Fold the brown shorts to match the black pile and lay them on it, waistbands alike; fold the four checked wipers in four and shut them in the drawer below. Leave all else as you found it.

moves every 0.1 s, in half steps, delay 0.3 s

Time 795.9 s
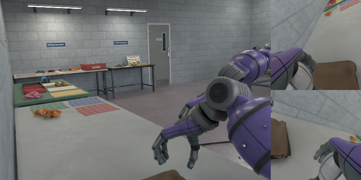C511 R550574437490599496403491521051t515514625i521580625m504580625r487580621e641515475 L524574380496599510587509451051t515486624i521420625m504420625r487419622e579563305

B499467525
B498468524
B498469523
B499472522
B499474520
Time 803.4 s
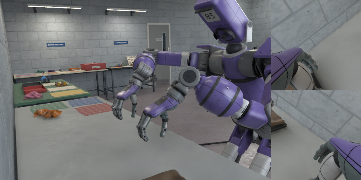C511 R486574483496599490418491443051t515514625i521580625m504580625r487580621e520515576 L510574426490599503595509531051t515486624i521420625m504420625r487419622e602563415

B502479500
B503477500
B503475500
B503474500
B503473500
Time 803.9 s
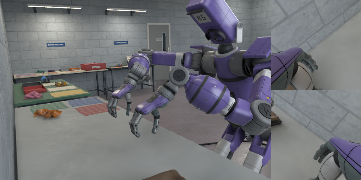C511 R479574493496599490418491443051t515514625i521580625m504580625r487580621e513515585 L503574435490599503595509531051t515486624i521420625m504420625r487419622e596563424

B503473500
B503471500
B503470500
B503469500
B504468501
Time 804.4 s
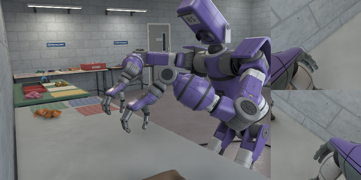C511 R470574505496599490418491443051t515514625i521580625m504580625r487580621e505515598 L495574447490599503595509531051t515486624i521420625m504420625r487419622e587563437

B504467501
B504466500
B504466500
B504465500
B503464500
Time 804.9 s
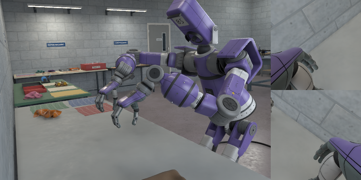C511 R460574519496599490418491443051t515514625i521580625m504580625r487580621e494515612 L484574462490599503595509531051t515486624i521420625m504420625r487419622e577563451

B504463500
B504463500
B504462500
B504462501
B504461501
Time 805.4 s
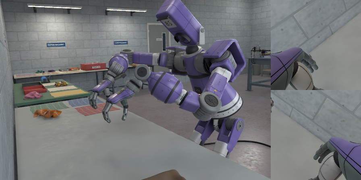C511 R449574536496599490418491443051t515514625i521580625m504580625r487580621e483515628 L473574478490599503595509531051t515486624i521420625m504420625r487419622e565563467

B504461500
B505461500
B505459500
B504460500
B504460500
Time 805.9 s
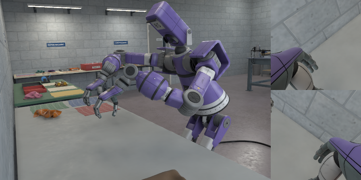C511 R436574553496599490419491443051t515514625i521580625m504580625r487580621e470515646 L461574496490599503595509531051t515486624i521420625m504420625r487419622e553563485

B504459500
B505459501
B505459501
B504459500
B504459500
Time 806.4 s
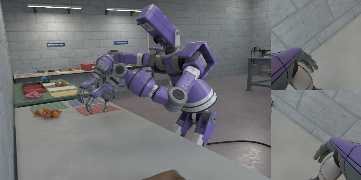C511 R423574571496599490419491443051t515514625i521580625m504580625r487580621e457515664 L448574514490599503595509531051t515486624i521420625m504420625r487419622e540563503

B505459500
B505459500
B504459500
B504460500
B505459501
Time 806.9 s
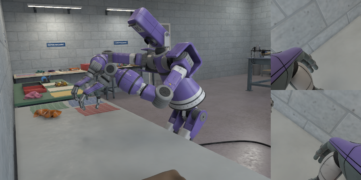C511 R410574589496599490419491443051t515514625i521580625m504580625r487580621e444515682 L435574532490599503595509531051t515486624i521420625m504420625r487419622e527563522

B505460501
B504460500
B504461500
B504462500
B504462500
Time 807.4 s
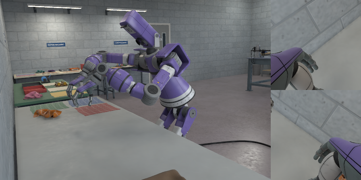C511 R397574607496599490419491442051t515514625i521580625m504580625r487580621e431515700 L422574550490599503595508531051t515486624i521420625m504420625r487419622e515563540

B504463500
B504463500
B504463500
B504465501
B504465501
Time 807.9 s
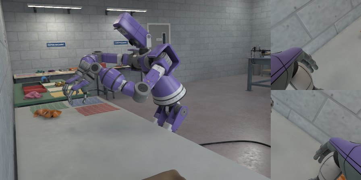C511 R385574624496599490419491442051t515514625i521580625m504580625r487580621e419515717 L410574567490599503595509531051t515486624i521420625m504420625r487419622e503563557

B504467500
B503467500
B503468500
B503469500
B504470500
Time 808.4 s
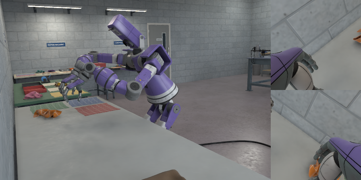C511 R374574639496599490419491442051t515514625i521580625m504580625r487580621e408515732 L399574582490599503595509531051t515486624i521420625m504420625r487419622e492563572

B504471500
B503472500
B502474500
B503475501
B503476501
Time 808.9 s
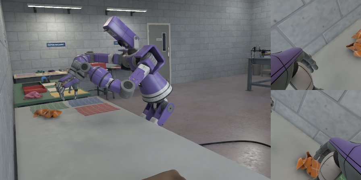C511 R365574653496599490419491442051t515514625i521580625m504580625r487580621e398515746 L389574596490599503595508531051t515486624i521420625m504420625r487419622e482563585

B503477500
B502478500
B502479500
B502480500
B502482500
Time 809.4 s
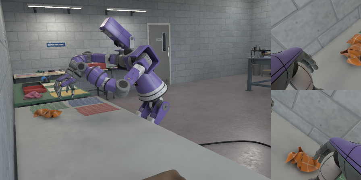C511 R357574663496599490419491442051t515514625i521580625m504580625r487580621e391515756 L382574606490599503595508531051t515486624i521420625m504420625r487419622e475563596

B502483500
B502485500
B501486500
B501487500
B501488500
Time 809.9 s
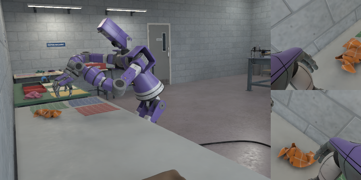C511 R352574671496599490419491442051t515514625i521580625m504580625r487580621e385515764 L376574614490599503595509531051t515486624i521420625m504420625r487419622e469563604

B501491500
B501492500
B501493500
B501495500
B500496500
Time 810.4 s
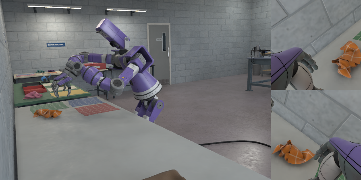C511 R348574676496599490419491442051t515514625i521580625m504580625r487580621e382515769 L373574619490599503595509531051t515486624i521420625m504420625r487419622e466563609

hold
hold
hold
hold
hold
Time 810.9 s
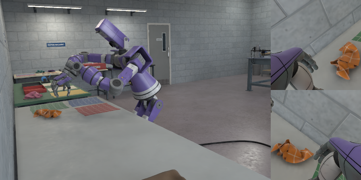C511 R347574678496599490419491442051t515514625i521580625m504580625r487580621e381515770 L372574620490599503595509531051t515486624i521420625m504420625r487419622e465563610

hold
L498502508500496504500
L497502517499490506500
L494504527499486511500
L493508533498482515500
L495512534498480515500
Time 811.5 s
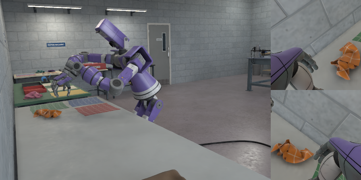C511 R347574677496599490419491442051t515514625i521580625m504580625r487580621e381515770 L372574621488599503594510534051t515486624i521420625m504420625r487419622e465564611

L493514533497478517500
L493516533497478517500
L494518531499478518500
L496520528498476520500
L495522525497476517500
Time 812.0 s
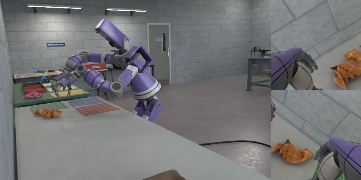C511 R347574677496599490419491442051t515514625i521580625m504580625r487580621e381515770 L369577630474597498584524550051t515486624i521420625m504420625r487419622e464572618

L495524525497478517500
L496524523498478520500
L496526519498478520500
L498528515497478517500
L499530513497476517500e501520531
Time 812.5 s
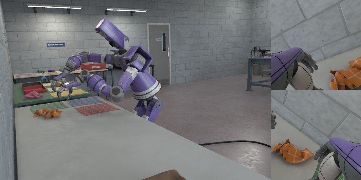C511 R347574677496599490419491442051t515514625i521580625m504580625r487580621e381515770 L367582636459591489566537566051t515486624i521420625m504420625r487419622e465580627

L498528512497476517500
L497528510497478517500
L499532506499478518500
L498530503498482515500
L495532502499488511500
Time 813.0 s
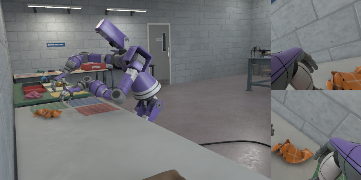C511 R347574677496599490419491442051t515514625i521580625m504580625r487580621e381515770 L366589640448582477542548577051t515486624i521420625m504420625r487419622e466586636

L485534494499494506500
L477534487
L477528487
L482522487
hold
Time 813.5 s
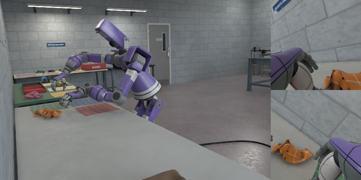C511 R347574677496599490419491442051t515514625i521580625m504580625r487580621e381515770 L364598639443576470528553580051t515486624i521420625m504420625r487419622e465588642

L498502499
hold
L500500500
Li500501500m500501500r500501500
L497502498
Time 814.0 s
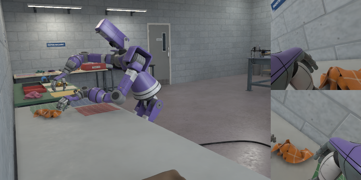C511 R347574677496599490419491442051t515514625i521580625m504580625r487580621e381515770 L361602638443576470528553580051t515486624i521420625m504420625r487419622e464588642

L495506497t500499500i500501500r500502500
L493510496500498500500t500495500i500502500m500501500
L491512495t500498500m500502500r500502500
L490514494t500496500i500503500e492492498
L491514492t501490498i500506499m500504499r500502500
L492514493t500499500i500501500m500501500
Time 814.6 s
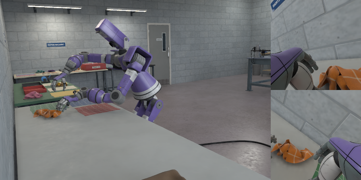C511 R347574677496599490419491442051t515514625i521580625m504580625r487580621e381515770 L359604637444577469527553581047t515483624i521422625m504421625r487421622e463587643

L491516495499500497500t500495500i500503500m500503500r500502500
L493510496t499504501i500499501m500501501
L495506497t500503500m500501500
L497504498i500499500
hold
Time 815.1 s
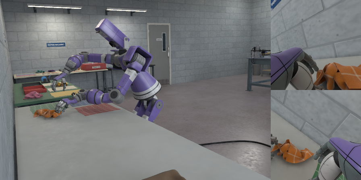C511 R347574677496599490419491442051t515514625i521580625m504580625r487580621e381515770 L357607635444577469528553580037t515478624i521426625m504425625r487424622e462586643

hold
Lt500497500i500503500m500503500r500503500
Lt500495500i500505500m500505500r500505500
Li500505500m500505500r500505500
Lt500496500i500505500m500505500r500505500
Lt500497500i500505500m500505500r500505500
Lt500497500i500505500m500505500r500505500
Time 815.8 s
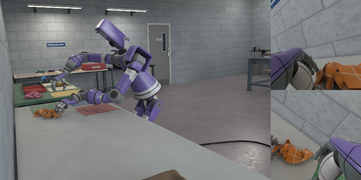C511 R347574677496599490419491442051t515514625i521580625m504580625r487580621e381515770 L356608635444577469528553580033t515478624i521430625m504430625r487429622e461586643

Lt500496500i500505500m500505500r500505500
Lt500496500i500505500m500505500r500505500
Lt500496500i500505500m500505500r500505500
Lt500496500i500505500m500505500r500505500
Lt500496500i500505500m500505500r500505500
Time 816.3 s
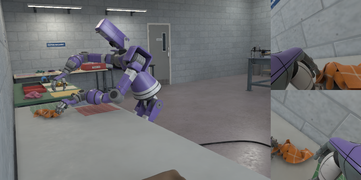C511 R347574677496599490419491442051t515514625i521580625m504580625r487580621e381515770 L357608635444577469528553580020t515473624i521437625m504437625r487437622e461586643

Lt500496500i500506500m500505500r500505500
Lt499496500i500506500m500505500r500506500
Lt499495500i500506500m500505500r500506500
Lt500495500i500506499m500505500r500506500
Lt500495500i500506498m500506500r500506500
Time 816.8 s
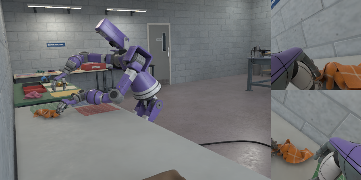C511 R347574677496599490419491442051t515514625i521580625m504580625r487580621e381515770 L357608635444577469528553580006t515467624i521446626m504445626r487445622e461586643

Lt500495500m500505500
Lt500494500
Lt500492499
Lt501490497i499504499m500504498
Lt503477491i498513495m501508496
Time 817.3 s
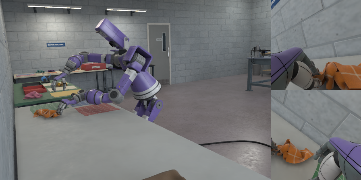C511 R347574677496599490419491442051t515514625i521580625m504580625r487580621e381515770 L357608635444577469528553580000t514463625i522450625m504452626r487453622e461586643

Lt505465482i497520490m501511493
Lt506463480i498522489m501511493
hold
Lt505465481
Lm499512493
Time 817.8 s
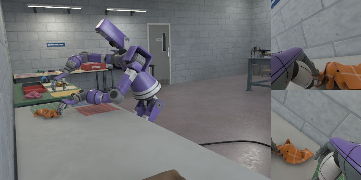C511 R347574677496599490419491442051t515514625i521580625m504580625r487580621e381515770 L356608635444577469528553580000t515459625i522450625m507452626r487453622e461586643

hold
hold
hold
hold
hold
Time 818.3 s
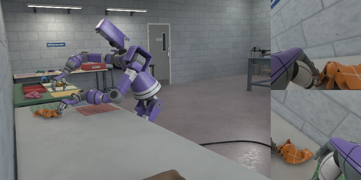C511 R347574677496599490419491442051t515514625i521580625m504580625r487580621e381515770 L356608635444577469528553580000t514458624i521450626m503453625r487453622e461586643

hold
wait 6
L503494495498506499500
L508488491497512498500
L511484485494516494500
L512478484492522493500
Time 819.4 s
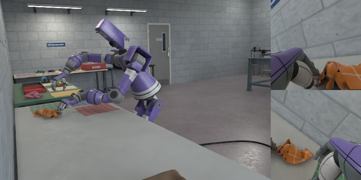C511 R347574677496599490419491442051t515514625i521580625m504580625r487580621e381515770 L357607635444577469529553580000t514458624i521450626m503454625r487453622e462586642

L514474480492526493500
L516474477492528493500
L516472475490528494500
L516474475490528494500e535474435
L516474477491530492500
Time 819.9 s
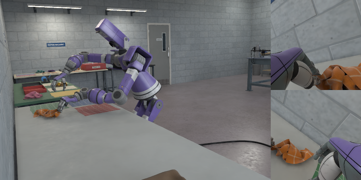C511 R347574677496599490419491442051t515514625i521580625m504580625r487580621e381515770 L360601630443578476548556568000t513457624i521450625m503452626r487453622e470585630

L516474475491530492500
L516472475492528493500
L518474476492528493500
L518474476491530492500
L516476475491530492500
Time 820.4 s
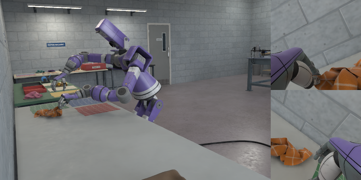C511 R347574677496599490419491442051t515514625i521580625m504580625r487580621e381515770 L365594624443580484567557547000t513457624i521450625m503453625r487453622e479577614

L516474475492530493500
L517478478492528493500
L516478477492526493500
L514480476494524494500
L511484481493520496500
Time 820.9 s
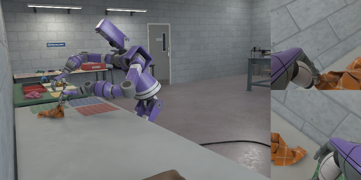C511 R347574677496599490419491442051t515514625i521580625m504580625r487580621e381515770 L369588618445583492580556522000t513457624i521450625m503452626r487453622e487563601

L510488487495516497500
L506494494
hold
hold
hold
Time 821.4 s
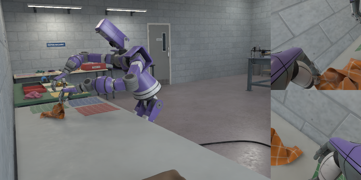C511 R347574677496599490419491442051t515514625i521580625m504580625r487580621e381515770 L372584613447584496584554506000t513457624i521450625m503452626r487453622e491553595

hold
hold
hold
hold
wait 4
L499488502
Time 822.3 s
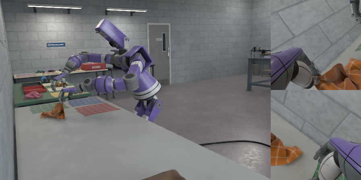C511 R347574677496599490419491442051t515514625i521580625m504580625r487580621e381515770 L372584614447584497584553506000t513457624i521450625m503452626r487453622e490553595

L499478506500502500500e495480493
L498466508
L497458510500502500500
L498450512499504502500
L498448512
L498448512500502500500
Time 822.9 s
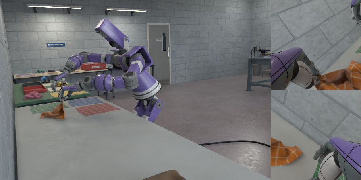C511 R347574677496599490419491442051t515514625i521580625m504580625r487580621e381515770 L372578615446584497584554505000t513457624i521450625m503452626r487453622e489549593

L497444514501504503500
L497446514
L498446512499502502500
L498446515500504500500
L498446515e491468495
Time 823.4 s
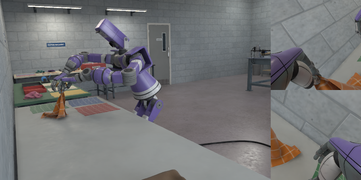C511 R347574677496599490419491442051t515514625i521580625m504580625r487580621e381515770 L371564619445583499583555502000t513457624i521450625m503452626r487453622e487543592

L499446513499502502500e490470497
L501446514e492474498
L503446515501502503500e492476498
L503446515
L504448514
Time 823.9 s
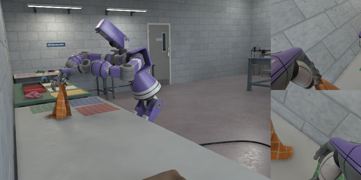C511 R347574677496599490419491442051t515514625i521580625m504580625r487580621e381515770 L371549622444583499583556501000t513457624i521450625m503452626r487453622e485536591

L506446515499502502500
L509448517
L509448517
L509448517501502503500
L511448518
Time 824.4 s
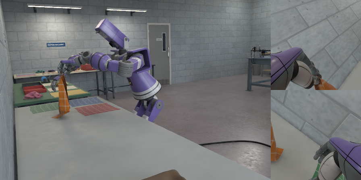C511 R347574677496599490419491442051t515514625i521580625m504580625r487580621e381515770 L372535626443582500582557500000t513457624i521450625m503452626r487453622e483529591

L512450516e497468501
L510454515500502500500
L508464511
L505474507
L503486504
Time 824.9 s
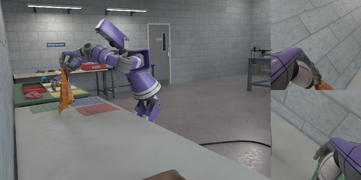C511 R347574677496599490419491442051t515514625i521580625m504580625r487580621e381515770 L375521631442581501581558499000t513457624i521450625m503452626r487453622e481522591

hold
hold
L500500500
hold
hold
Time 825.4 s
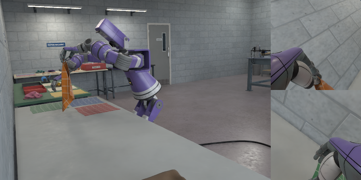C511 R347574677496599490419491442051t515514625i521580625m504580625r487580621e381515770 L376516633442581502581558498000t513457624i521450625m503452626r487453622e481520591

hold
E500495
E500476
E500453
E500439
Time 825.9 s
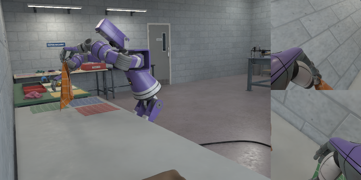C511 R347574677496599490419491442051t515514625i521580625m504580625r487580621e381515770 L376516633442581502581558498000t513457624i521450625m503452626r487453622e481520591

E500449
hold
hold
hold
hold
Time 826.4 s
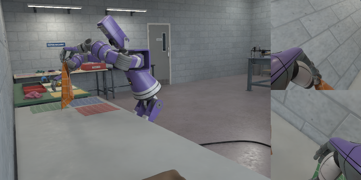C511 R347574677496599490419491442051t515514625i521580625m504580625r487580621e381515770 L376516633442581502581558498000t513457624i521450625m503452626r487453622e481520591

hold
hold
hold
hold
hold
